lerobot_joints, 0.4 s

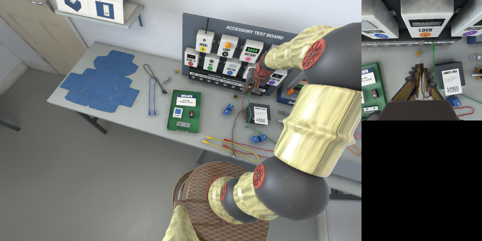R joints 16 7 34 95 2 31 -4, 592 -155 185, 20 -4 -98, -23 -97 0, 10. Torso joints 191. Base. Camera 38 193 911, 43 2 -90, 5 -100 0
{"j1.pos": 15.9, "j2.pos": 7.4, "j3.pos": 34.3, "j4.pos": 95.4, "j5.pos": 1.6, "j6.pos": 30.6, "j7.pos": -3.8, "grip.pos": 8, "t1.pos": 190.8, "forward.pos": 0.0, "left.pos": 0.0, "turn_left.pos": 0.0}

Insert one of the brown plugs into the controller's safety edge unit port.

{"j1.pos": 15.7, "j2.pos": 18.2, "j3.pos": 36.0, "j4.pos": 88.1, "j5.pos": 1.2, "j6.pos": 26.6, "j7.pos": -3.3, "grip.pos": 0, "t1.pos": 190.9, "forward.pos": 0.0, "left.pos": 0.0, "turn_left.pos": 0.0}
